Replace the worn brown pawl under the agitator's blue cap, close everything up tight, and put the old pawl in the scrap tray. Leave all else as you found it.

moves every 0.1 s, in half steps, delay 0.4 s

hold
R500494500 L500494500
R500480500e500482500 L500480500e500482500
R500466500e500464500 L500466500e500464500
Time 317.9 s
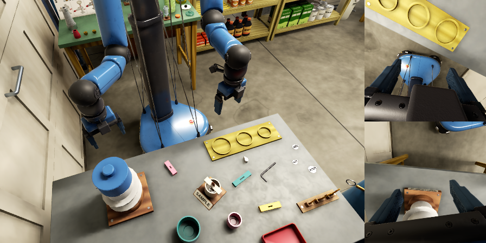C553 R420661356500600500582500557094e423626432 L531661392500600500418500443094e519616470

R500464500e501460502 L500464500e500460500
R499474503e501470502 L499474503e501472502
hold
R500498500 L500498500
hold
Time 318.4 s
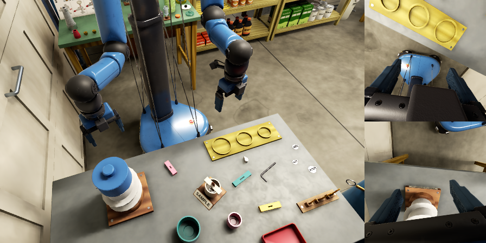C553 R420656356500600500582500557094e423622432 L531656391500600500418500443094e519612469

hold
R500498500
R500494500498498501500 L501494502500504500500
R498472495492490502500 L506474504495520498500
R492448486484478503500 L513450505490538493500
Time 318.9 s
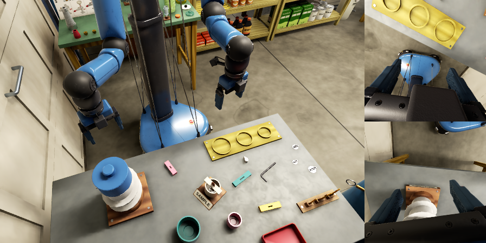C553 R420654356500600500582500557094e423618432 L531654392500600500418500443094e519608470

R487422477476464509500 L519430507487558491500
R483406468469452514500 L525418506485574487500
R476400458469446519500 L534422513485582482500
R471402447471442522500 L543432518486584478500
R467408438474440525500 L556444521488584475500
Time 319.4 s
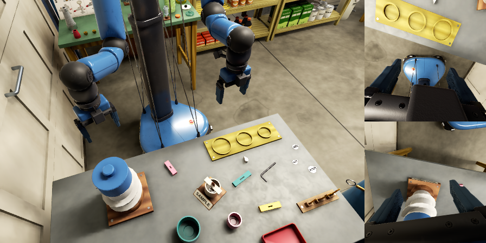C553 R419648354499600493577505564094e423618432 L532648392502600496410500456094e519609471

R461414430478440528500 L563452526489582472500
R455422426483442530500 L566454529490580469500
R454428424490444531500 L567456531491574467500
R455432426494448529500 L556460527493560470500
R458436431497454528500 L542470520496544477500
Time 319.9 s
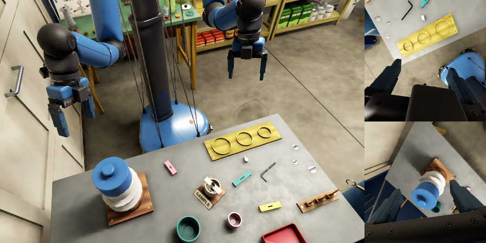C553 R411619339493592461526539588094e421616425 L545627397510597476409519537094e521611476

R466448445501464522500 L525482511499522487500
R475462461502476514500 L508494503500506496500
R488480479499488507500
hold
R500498500
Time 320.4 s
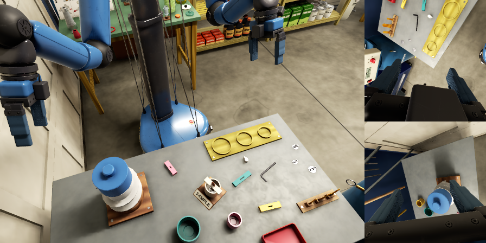C553 R399600319490587451470545584094e415607406 L560617404516591462450541576094e526614483

hold
hold
hold
R516512517503496501500
R535522537503492501500
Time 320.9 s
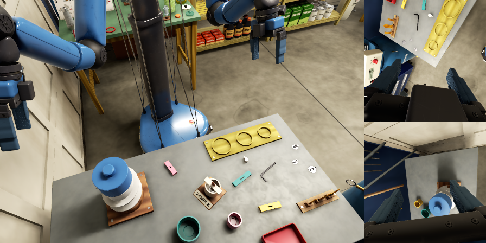C553 R396596315491586450461543582094e413602400 L560616404517591462451541577094e526614483

R551532554503488501500
R565540565504484500500
R573544572506480499500
R573544574504478500500
R572544575504478500500
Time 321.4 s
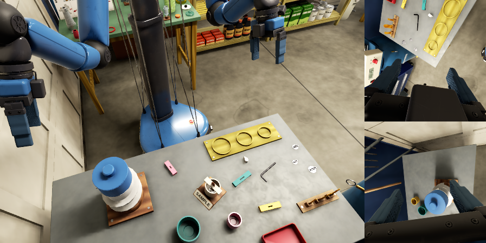C553 R401600320492587451458542580094e415605403 L560616404517591462451541577094e526614483

R572540575506478499500
R572536577506478499500
R573532579504476500500
R574526580504476498500
R575522582504478498500
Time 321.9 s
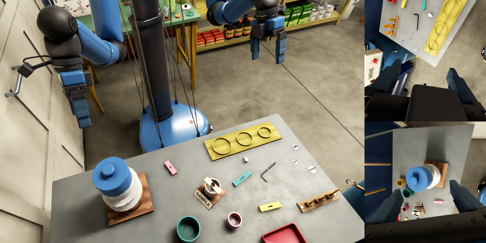C553 R422612341501589454442538572094e422615422 L560616404517591462451541577094e526614483

R572520581502480499500
R566518573502482499500
R553516559502486499500
R540514543501492497500
R522506523501496497500
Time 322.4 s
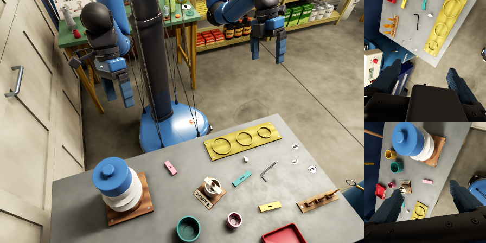C553 R442620363510590458428536560094e425620443 L560616404517591462451541577094e526614483

R507502506502498499500
hold
hold
hold
B503500496
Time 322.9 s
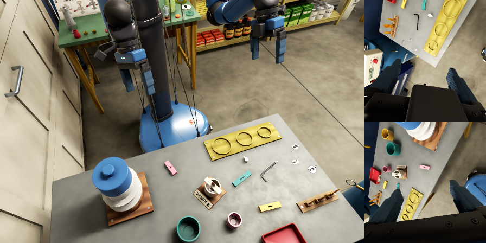C553 R453623375515590460423536553094e423621456 L560616404517591462451541577094e526614483

B507500488
B512500479
B517500471
B522499464
B526499458
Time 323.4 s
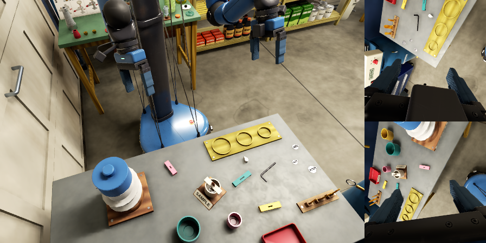C553 R452623375514591460424536554094e423621455 L560616403516591461452541577094e526614482

B530499453
R499500498 B532499448
B534498443
B535498440
B536498440
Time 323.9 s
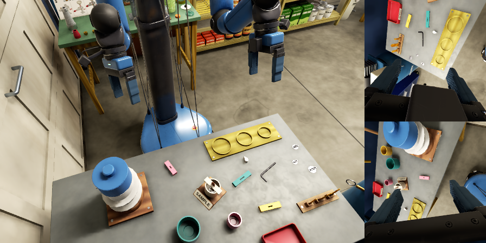C553 R442623366509591459431536563094e423621451 L552616380511591460462541583094e529614465

B536498440
B536498441
B534499443
B532499446
B529499451
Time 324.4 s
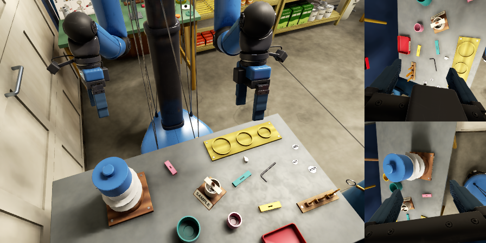C553 R421623356499591458447536577094e422621443 L532616344502591458482541589094e528614434

B526499456
B522499463
B518500470
B513500478
B509500486
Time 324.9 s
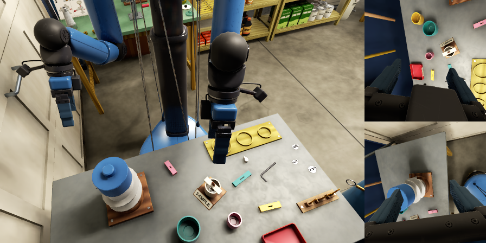C553 R400623350491591459464536586094e419621435 L506617316493591459501541591094e521614403

B504500494
hold
hold
R501498502501494502487 L477504506503504497496
R500500500502486505463 L446514507508510494488
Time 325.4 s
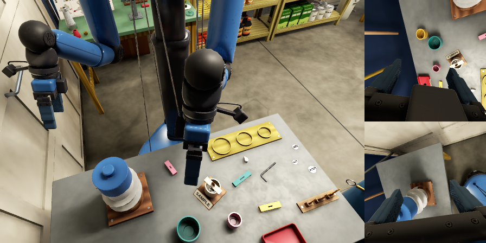C553 R391623349487591460472536589094e417621432 L493617305490591460509541591094e515614389

R497500497502480510500 L419522506513516490500
R497500497503474512460 L404528506517522488478
R499500498503472512500 L397530510518526487500
R500500500503474512460 L395530515520528486468
R501500502503474512460 L396528517521528488500
